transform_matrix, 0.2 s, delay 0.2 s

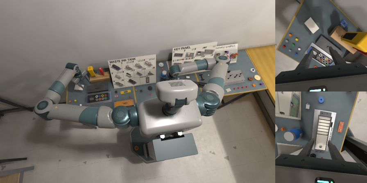R 398 -177 103, 0 0 -100, -100 0 0, 61. L 502 553 157, -1 -2 -100, 72 -70 0, 70. Base. Camera -93 177 1265, 38 -5 -92, -16 -99 -1
right matrix: -0.002 -1.000 0.003 0.398 -1.000 0.002 -0.001 -0.177 0.001 -0.003 -1.000 0.103; gripper: 0.061
left matrix: 0.696 0.718 -0.011 0.502 0.718 -0.696 -0.017 0.553 -0.020 0.004 -1.000 0.157; gripper: 0.070
base: 0.000 0.000 0.000

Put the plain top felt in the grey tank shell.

right matrix: -0.003 -1.000 -0.001 0.406 -1.000 0.003 -0.001 -0.285 0.001 0.001 -1.000 0.192
left matrix: 0.289 0.957 0.003 0.553 0.957 -0.289 -0.002 0.658 -0.001 0.003 -1.000 0.098
